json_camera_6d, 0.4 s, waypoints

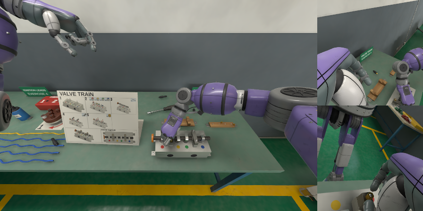R 55 169 505, -4 77 64, -63 48 -61, 9, tips 18 30 106, 18 65 108, 7 44 74, -10 40 66. L -224 -168 313, 49 84 22, -64 52 -57, 25, tips 15 -19 125, 15 -75 125, 6 -43 74, -10 -40 66. Base. Head 0 42. Camera 576, 0 -74 -67
{"right": {"position": [0.055, 0.169, 0.505], "rotation": [0.776, 0.427, -0.465, -0.630, 0.480, -0.611], "gripper": 0.009, "thumb": [0.018, 0.030, 0.106], "index": [0.018, 0.065, 0.108], "middle": [0.007, 0.044, 0.074], "ring": [-0.010, 0.040, 0.066]}, "left": {"position": [-0.224, -0.168, 0.313], "rotation": [0.596, -0.133, -0.792, -0.639, 0.518, -0.568], "gripper": 0.025, "thumb": [0.015, -0.019, 0.125], "index": [0.015, -0.075, 0.125], "middle": [0.006, -0.043, 0.074], "ring": [-0.010, -0.040, 0.066]}, "base": [0.000, 0.000, 0.000], "head": [-0.001, 0.739]}

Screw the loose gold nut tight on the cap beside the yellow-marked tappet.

{"right": {"position": [0.056, 0.172, 0.504], "rotation": [0.994, -0.072, 0.078, 0.106, 0.631, -0.768], "gripper": 0.009, "thumb": [0.018, 0.029, 0.107], "index": [0.017, 0.065, 0.108], "middle": [0.007, 0.044, 0.074], "ring": [-0.010, 0.040, 0.065]}, "left": {"position": [-0.224, -0.167, 0.314], "rotation": [0.596, -0.135, -0.792, -0.639, 0.518, -0.569], "gripper": 0.025, "thumb": [0.015, -0.019, 0.125], "index": [0.015, -0.075, 0.125], "middle": [0.006, -0.043, 0.075], "ring": [-0.010, -0.040, 0.066]}, "base": [0.000, 0.000, 0.000], "head": [-0.002, 0.738]}
